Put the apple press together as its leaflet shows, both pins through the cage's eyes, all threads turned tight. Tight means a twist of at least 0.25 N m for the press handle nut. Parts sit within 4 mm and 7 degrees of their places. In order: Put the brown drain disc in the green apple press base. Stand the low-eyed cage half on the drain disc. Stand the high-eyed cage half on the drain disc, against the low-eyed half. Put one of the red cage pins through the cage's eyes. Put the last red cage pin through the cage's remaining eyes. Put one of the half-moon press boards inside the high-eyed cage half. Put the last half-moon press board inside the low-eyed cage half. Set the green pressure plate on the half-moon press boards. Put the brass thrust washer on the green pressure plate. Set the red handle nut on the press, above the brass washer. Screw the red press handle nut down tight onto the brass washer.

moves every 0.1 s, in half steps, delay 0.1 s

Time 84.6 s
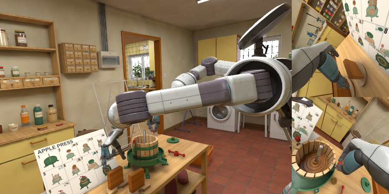C508 R509601558500600497419502559001t523543653i524572655m509556578e620497599 L452619485524594476565503576077t521508653i521376654m509446593e487533414

R502510498
R500510500
R500510500e502522506
R500510500e505530510
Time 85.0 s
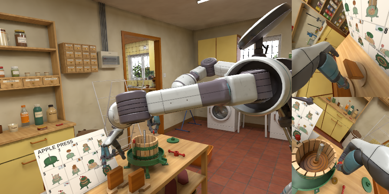C508 R509603558500600497419501559001t523542653i524572655m509556578e619498599 L452619485524594476565503576077t521508653i521376654m509446593e487533414

R500510500500500498500e505532510
Re500522504
R500510500
R500502500
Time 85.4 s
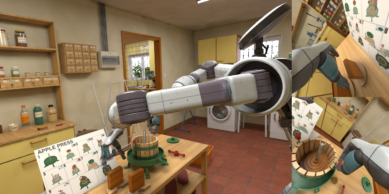C508 R509604558501600498419502559001t523542653i524572655m509556578e620503601 L452619485524594476565503576077t521508653i521376654m509446593e487533414

R500500500
hold
hold
hold
hold
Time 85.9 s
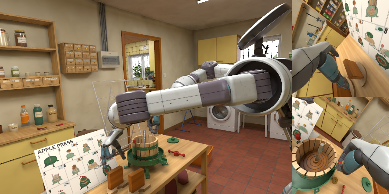C508 R509604558501600498419502559001t522542653i524572655m509556578e620503601 L452619485524594476565503576077t521508653i521376654m509446593e487533414

R500500500t501510498i502489497 L500516498t500497500i500504500
Rt500503499i500497499 L502530496t500494500i500507500
Rt500499500i500501500 L502542496i500507500
L500544496t500495500i500506500
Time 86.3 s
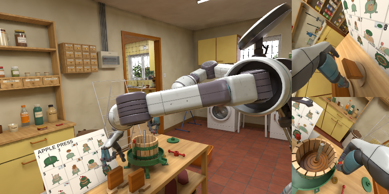C508 R509603558501600498419502559003t522541653i524573655m509556578e620503601 L452623484524594476565503576069t521504653i521382654m509446593e487534414

Ri500501500 L500540498t500495500i500507500
R500496500t500499500 L500528500t500495500i500507500
R500482500t500497500i499503500 L502514500t500495500i500502500
R500466500t500494500i499506500m500500502 L502504500500500500500t500499500i500503501
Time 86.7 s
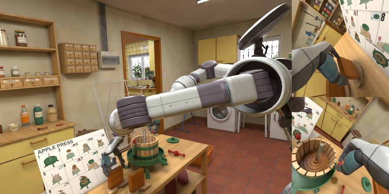C508 R509603558501600498419502559005t522540653i524575655m509556578e620503601 L452631484524594476565503576061t521499653i521389654m509446593e487538415

R500454500t500496500m500499508 Lt500494501i500508501m500500499
R500456500m500499506 Lt500489501i501514501m500501496
R500472500m500499509 Lt500485501i501517500
Rt499500500m500501505 Lm500500496
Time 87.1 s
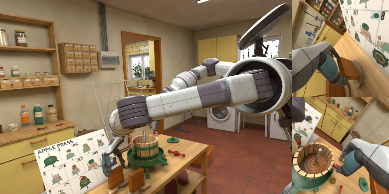C508 R509594558501600498419502559012t522535653i523581655m509555585e622498601 L452631484524594476565503576059t521498653i521390655m509446590e487538415

Rm500501504 Lt501485501m500500496
Rm500500503 Li502515500m500500496
Rm500500502 Lm500500496
Rm500500502
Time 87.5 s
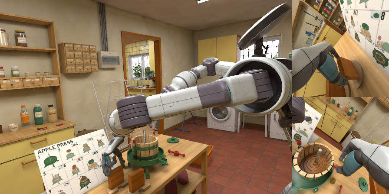C508 R509594558501600498419502559012t521535653i523581655m509555591e622498601 L452631484524594476565503576059t521498653i521391655m509446585e487538415

Rm500500502 Lm500500496
Rt500495501i500507501m499500505
Rt500480503i499523503m498505528
Rt500465502i506536502m498533553 Li501514500m500499498
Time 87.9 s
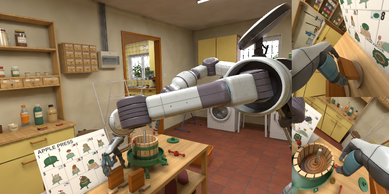C508 R509594558501600498419502559017t521533654i523585656m508555596e622498601 L452631484524594476565503576059t521498654i521391655m509446581e487538415

Rt501461498i507534498m501562553
Rt500470495i505525495m502561531
Rt500484496i506514496m501540509
Rm501521500
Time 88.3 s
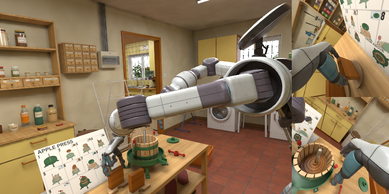C508 R509594558501600498419502559108t521490653i529622656m508616655e622498601 L452631484524594476565503576059t521498654i521391655m509445579e487538415

hold
hold
Rm500501500
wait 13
Lt503484500m500499499
hold
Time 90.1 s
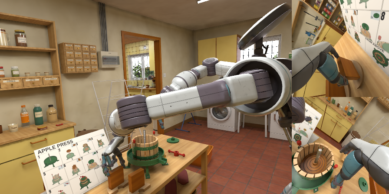C508 R509594558501600498419502559119t521487652i533624655m509630654e622498601 L452631484524594476565503576059t521498654i521391655m509445579e487538415

hold
hold
Lt501485501
Rt500503501i501504499
R505506512500506500500t500509501i501500499m500496500 L498486500
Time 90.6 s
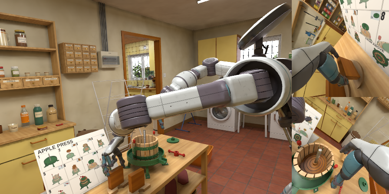C508 R509594558501600498419502559119t521487652i533624655m509630654e622498601 L452631484524594476565503576060t522498653i521391655m509444578e487538415

R516514531500514500500t500512501i500496499m500493500 L500462500e498480494
R529524554500526500500t500512501i500492500m500490500 L500428502e499468486
R540532572500538500500t500511500i500491500m500489500 L502398502500502500500t499485500e499456480
R545540585502544500500t500511500i500490500m500489500 L508394508500518500500e497442484
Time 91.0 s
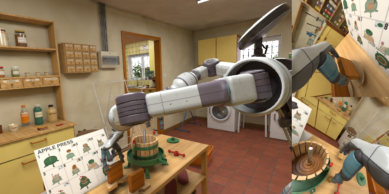C508 R513597566500600497429502570100t521500653i534619655m509621654e625499603 L452620484524594476565503576060t523498653i521391655m509444578e487534413

R547544593502546500500t500511500i500489500m500489500e525520517 L515404519500542498500e499442478
R549546595502548500500t500511500i500490500m500489500 L519418523498558498500e504458472
R549542597502550500500t500511500i500490500m500489500 L519430525498562500500e506468468
R549546595502550498500t500510500i500489500m500489500 L521440523500564500500e508474462
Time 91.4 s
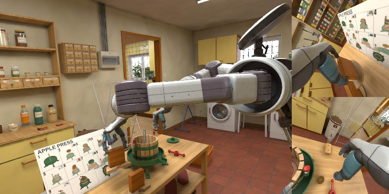C508 R523607586499600498457502590072t521514653i534605655m509607654e631504607 L455600488515594469586503551060t522498653i521391655m509444578e487523408

R549544597502548498500t500502500i500490500m500489500 L521440523500564500500e510476457
R549542595502548500500t500501500i500495500m500495500 L521436523500564500500e513478453
R549544595502550500500t500502500i500497500m500496500 L523438523500564500500e515482449
R551546597502550498500t500499500m500499500 L523438521502564498500e519486443
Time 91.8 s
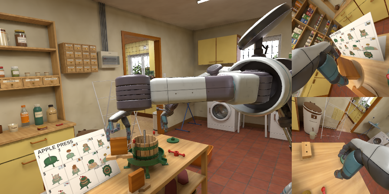C508 R534616607499600498492502600056t521519653i534595655m509596654e636510610 L458587492499594465600503505060t522498653i521391655m509444578e489518400

R549544595502548498500t500503500i500497500m500497500 L521438523502564498500e519494443
R547544595502548498500t500501500i500500499m500499500 L519438521502564500500
R549548595502548498500t500503500i500499500m500499500 L521442519500566500500
R543534593502546500500t500501500i500501500 L519432521502566500500
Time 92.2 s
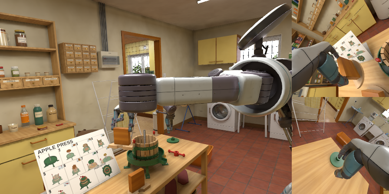C508 R545627627499600499529501596052t521521653i534593654m509594654e639519612 L463575497483594469590503457060t522498653i521391655m509444578e493517388

R544538583502542498500 L519438519502564498500
R533538560502532498500 L519440519502564498500
R516534533502518500500 L517438519502564498500
R505526512 L519442521502564498500
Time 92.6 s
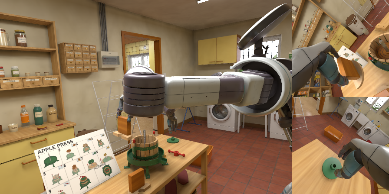C508 R552634643500600500554501584051t522522653i534594655m509594654e640527613 L467561502470593481560503420060t522498653i521391655m509444578e498516377

L523448523502564496500
R500500500500500500500 L533460528502566496500e509492484
L540474534500566498500e502488494
L552490543502564498500
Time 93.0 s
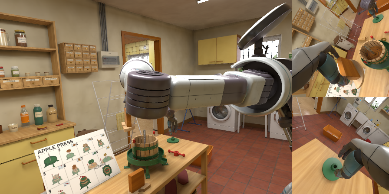C508 R553636644500600500555500583051t522522653i534594655m509594654e639529612 L472552508465593497515502401060t522498653i521391655m509444578e501516372

L561508549500564496500
L569522556500564496500
L577536560500566496500t499484501
L579548562500564496500
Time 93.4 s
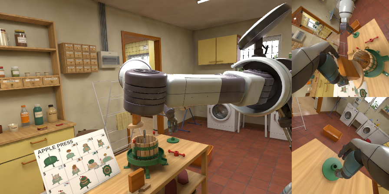C508 R553636644500600500555500583051t522522653i534594655m509594654e639529612 L486554520467594513467502405060t522498653i521391655m509444578e499514375

L577558560500560498500
L557574547500544498500
L531592526500522496500e488514529
L510586507500508496500
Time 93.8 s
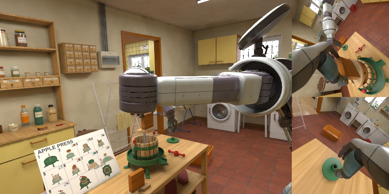C508 R553637644500600500555500583051t522522653i534594655m509594654e639529612 L501568531474594524435501424060t522497654i521391655m509444578e494516387

L502562498
L500538496
L500512500
hold
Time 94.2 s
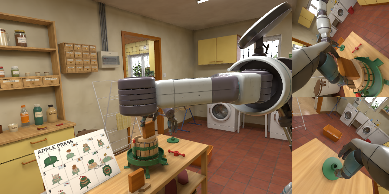C508 R553636644500600500555500583051t522522653i534594655m509594654e639529612 L501580531476594525433502426060t521498654i521391655m509444578e493519388

hold
hold
hold
L497510512
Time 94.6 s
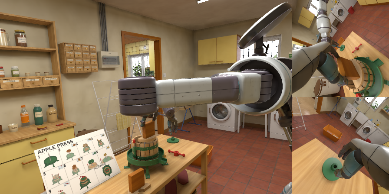C508 R553636644500600500555500583051t522522653i534594655m509594654e639528612 L501580531476594524433502425060t521498654i521391655m509444578e493519389

L497522524
L497528520
L500528506
L502538498500498502500
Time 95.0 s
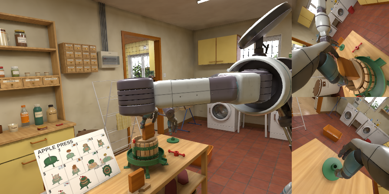C508 R553637644500600500555500583051t522522653i534594655m509594654e639528612 L500585535476594524433502425060t521498654i521391655m509444578e492520392

L504550494e498506502
L504560494
L502562498
L502554500
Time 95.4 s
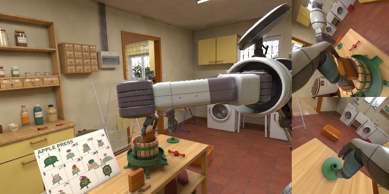C508 R553637644500600500555500583051t522522653i534594655m509594654e639529612 L501596534476594524434502425060t521498654i521391655m509444578e491522393

L502548498
L500538500
L498532502498500498500
L496524504
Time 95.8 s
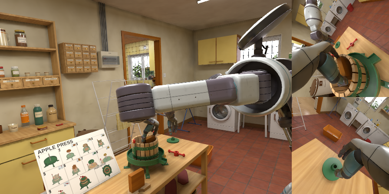C508 R553636644500600500555500583051t522522653i534594655m509594654e639529612 L501606534476594524434502425060t521498654i521391655m509444578e491526394

L496518504498500498500
L498508504
hold
L500504500
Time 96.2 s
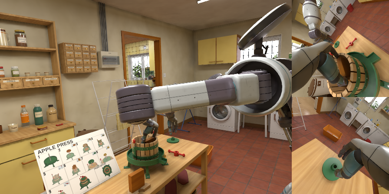C508 R553636644500600500555500583051t522522653i534594655m509594654e639529612 L501609535477595523434502425060t521498653i521391655m509444578e490527396

hold
hold
L498504498
L498504496
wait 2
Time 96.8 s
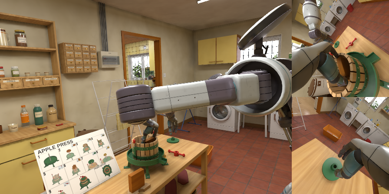C508 R553636644500600500555500583051t522522653i534594655m509594654e639529612 L501609534477595523434502425060t521497654i521390654m509444578e490527396

hold
Lt501492500i501508500
L500502498t501500500i500501500
Lt500501500i500499500
L500498500
L500482500t500501500i500499500e500488500
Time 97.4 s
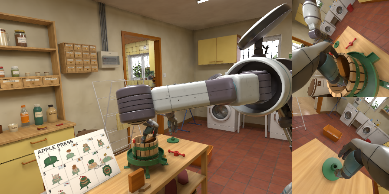C508 R553636644500600500555500583051t522522653i534594655m509594654e639529612 L500609534477595523434502425062t520499653i521389654m509444578e490527396

L500462500e502484496
L500448500t500503500i500497500e502482492
L500450498i500495500m500501504
L500470500t500501500m500502508
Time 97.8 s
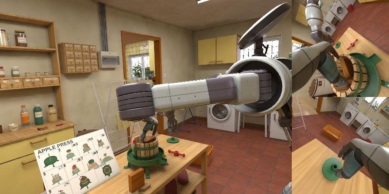C508 R553636644500600500555500583051t522522653i534594655m509594654e639528612 L500602534477595523434502425064t520500653i521388654m509444578e491524395

L500488502t501499500m500502509
Lm500500509
hold
L498500496498502498500t500501500i500498500m500499504
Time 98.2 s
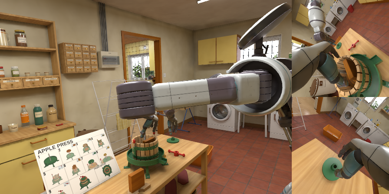C508 R553636644500600500555500583051t522522653i534594655m509594654e639529612 L500599534477595523434502425066t521501653i521384654m509446588e491523394

L491500477494502494500t500505500i500495500
L482500455491500489500t500507500i500493500
L472500428485502483500
L465498408481502477500
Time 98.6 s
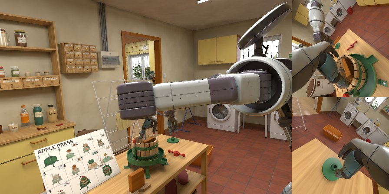C508 R553636644500600500555501583051t522522653i534594655m509594654e639529612 L499599529481596519434502425074t521506653i521378654m509445592e492523391

L460500396477502473500
L458502392475502473500e516494463
L458508394475502473500e511492475
L458518396473502472500
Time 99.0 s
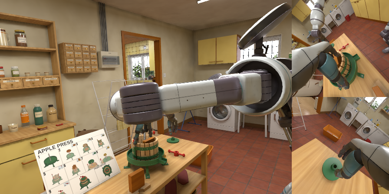C508 R553636644500600500555500583051t522522653i534594655m509594654e639529612 L491599507499600505433503426077t521508653i521376654m509445592e496523381

L460538398473504472500
L461554404475504477500
L467564416479502479500
L474566430483502483500
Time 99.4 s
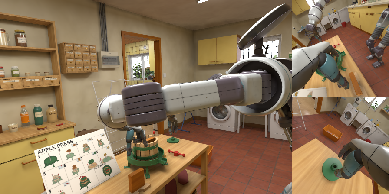C508 R553636644500600500555500583051t522522653i534594655m509594654e639529612 L484606485518598488432503427077t521508653i521376654m509445592e498525378

L482558455487502489500
L491544479
L498522494496500500500
L500508498
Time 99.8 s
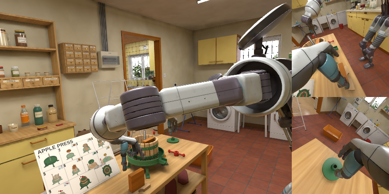C508 R553636644500600500555500583051t522522653i534594655m509594654e639529612 L480617474527594479431504427077t521508653i521376654m509445592e497528380

L500500500
hold
hold
L502516502t500498500i500503500
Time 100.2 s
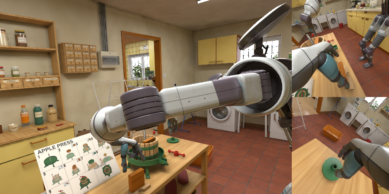C508 R553636644500600500555500583051t522522653i534594655m509594654e639529612 L480618474526594479432503427077t521508653i521376654m509445592e497528380

L504532504t500495500i500506500
L504544504t500495500e491506520
L502546504500502500500t500496500i500505500
L502540502t500496500i500505500
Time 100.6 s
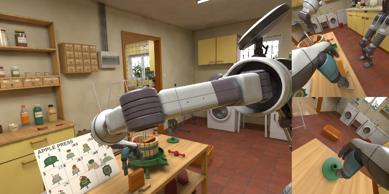C508 R553636644500600500555500583051t522522653i534594655m509594654e639529612 L481624475527594478431503427070t521503653i521382654m509445592e496529383

L502532500t500496500i500506500
L500516500t500496500i500501500
Lt500496500
Lt500496500
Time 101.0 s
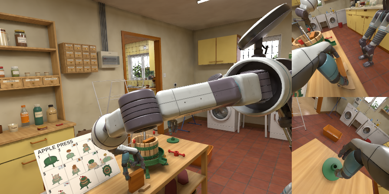C508 R553636644500600500555500583051t522522653i534594655m509594654e639529612 L481631475526594478431503428062t521499653i521386654m509445592e495531385

Lt500496500
Lt500499500i500503500
Lt500494500i501509501m500500498
Lt500488500i501515501m500501496
Lt500486500i501515501
Lt501484500i501515500m500500496
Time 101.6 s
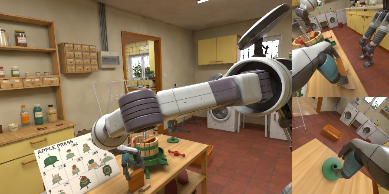C508 R553636644500600500555500583051t522522653i534594655m509594654e639529612 L481631475526594478431503428058t521495653i521388655m509446590e495531385

Lm500500496
L500496500m500500496
L500474500m500500496
L500446502
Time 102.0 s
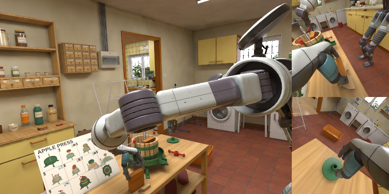C508 R553636644500600500555500583051t522522653i534594655m509594654e639529612 L481630475526594478431503428057t521495653i521388654m509446585e495531385

L502416508m500500496
L501392514
L501380516e505470486
L501378518t501485500m500499498e505470488
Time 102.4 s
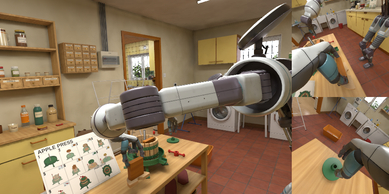C508 R553636644500600500555500583051t522522653i534594655m509594654e639529612 L481611477526594479431502428057t521495653i521388654m509446580e496527381

L501376520e502476494
L501378518e500478500
L501376518500498498500e500478500
L501378520e495478510
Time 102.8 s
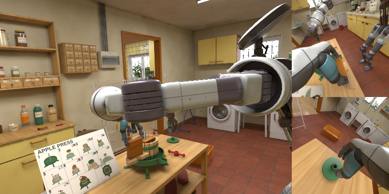C508 R553636644500600500555500583051t522522653i534594655m509594654e639529612 L481584481526594479431502428058t522495653i521388654m509445579e497522379

L501380526e491478520
L502382538e486474531
L503400562e477474555
L503418586498498498500e472474573
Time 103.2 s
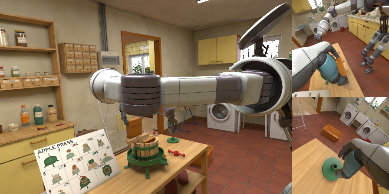C508 R553636644500600500555500583051t522522653i534594655m509594654e639529612 L481559487526594479432503427058t522495653i521388654m509445579e496517382

L504448606e469476590
L505472618500498500500e471482599
L505490622e474484603
L505502622502496500500e478488605
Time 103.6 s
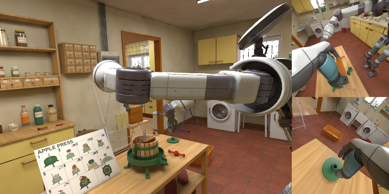C508 R553636644500600500555500583051t522522653i534594655m509594654e639529612 L482549511527594478433502426058t522495653i521388654m509445579e489512401

L505516620e484496601
L506536614e489504600
L505568594500498500500e494518580
L504594574e497532562
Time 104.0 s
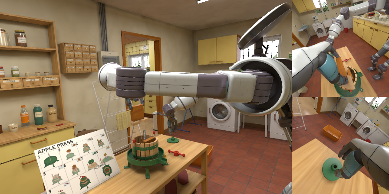C508 R553636644500600500555500583051t522522653i534594655m509594654e639529612 L483554536528594479434503425058t522495653i521388654m509445579e486510423

L501602554502498502500e497538546
L500598540e500536532
L499580522502498502500e499530522
L500554508e500522508
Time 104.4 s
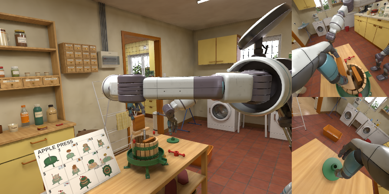C508 R553636644500600500555500583051t522522653i534594655m509594654e639529612 L484575547528594479435502424058t522495653i521388654m509445579e485517436

L500526502e500510498
hold
hold
hold
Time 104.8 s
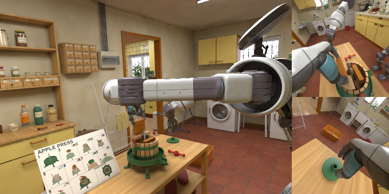C508 R553636644500600500555500583051t522522653i534594655m509594654e639529612 L484580547528594479435502424058t522495653i521388654m509445579e485520437

hold
hold
L511508489
L519518481
L517524483
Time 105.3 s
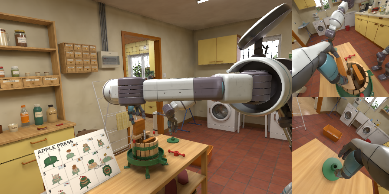C508 R553636644500600500555500583051t522522653i534594655m509594654e639529612 L485581547527594479435502424058t522495653i521388654m509445579e485520435

L506526492
L498538500
L496552504e502516508
L496562506e501518512
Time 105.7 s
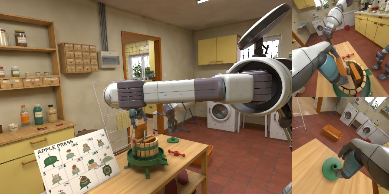C508 R553636644500600500555500583051t522522653i534594655m509594654e639529612 L487587544527594479435502424058t522495653i521388654m509445579e485524433

L496564504
L496560502
L498544502
L502536500
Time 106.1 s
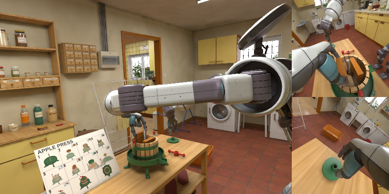C508 R553637644500600500555500583051t522522653i534594655m509594654e639529612 L486601545528594479435502424058t522495653i521388654m509445579e485529436

L502534498
L502526500e500506506
L502518500
L500510498
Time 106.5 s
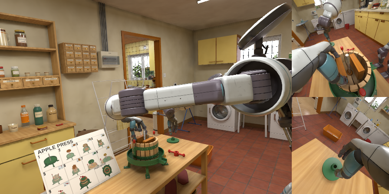C508 R553636644500600500555500583051t522522653i534594655m509594654e639529612 L486608545528594479435503424058t522495653i521388654m509445579e486532437

hold
hold
hold
hold
R498518500t500504500i500496500m500497500 L500502500t500493501i500508501
